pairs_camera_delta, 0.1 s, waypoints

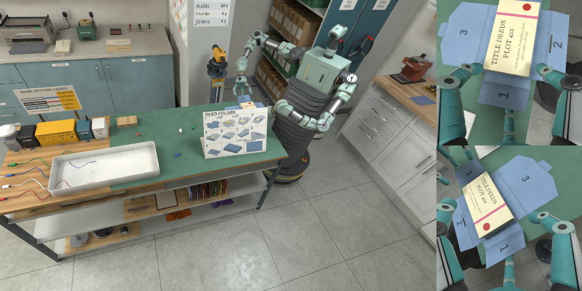R 186 -405 1843, 2 100 8, -73 -4 68, 125, tips 0 -95 138, 39 23 147, -62 36 147. L 323 -218 1716, -41 15 90, 58 -72 39, 100, tips 0 58 146, 51 -29 146, -50 -29 147. Base. Camera 1162, 10 -66 -74

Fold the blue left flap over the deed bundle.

R: position x=-7 y=-1 z=-23 rotation rx=+0.5 ry=+16.7 rz=+2.0 grip=+1 thumb thumb_x=+0 thumb_y=-1 thumb_z=+0 index index_x=+0 index_y=+0 index_z=+0 middle middle_x=-1 middle_y=+0 middle_z=+0 | L: position x=+4 y=-39 z=-3 rotation rx=-1.2 ry=-1.8 rz=+6.2 grip=-1 thumb thumb_x=+0 thumb_y=+0 thumb_z=+0 index index_x=-1 index_y=+0 index_z=+0 middle middle_x=+0 middle_y=+0 middle_z=+0 | base forward=+0 left=+0 turn_left=+0.0
